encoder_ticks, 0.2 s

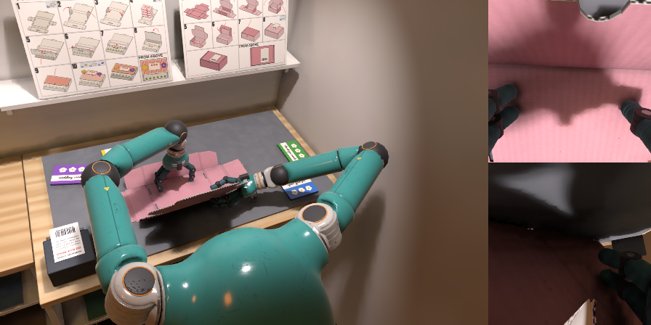R joints 96 93 -96 127 23 13 -34, 448 -118 53, 29 87 -39, -93 36 11, 55, tips 0 -36 145, 12 36 146, -12 37 147. L joints 119 31 -84 70 -83 83 -25, 568 -19 27, 0 1 -100, 1 -100 -1, 100, tips 0 59 146, 12 -58 146, -12 -58 146. Torso joints 372. Base. Camera -293 276 1024, 60 -40 -69, -44 -89 13
3135,3105,952,3497,2310,2200,1660,55,0,-36,145,12,36,146,-12,37,147,3404,2400,1090,2843,1102,2997,1761,100,0,59,146,12,-58,146,-12,-58,146,372,0,0,2048

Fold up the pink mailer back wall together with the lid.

3176,3093,908,3504,2339,2164,1767,52,0,-37,146,12,36,146,-12,30,145,3396,2399,1086,2844,1099,2990,1756,85,0,57,146,12,-58,147,-12,-54,148,372,0,0,2048
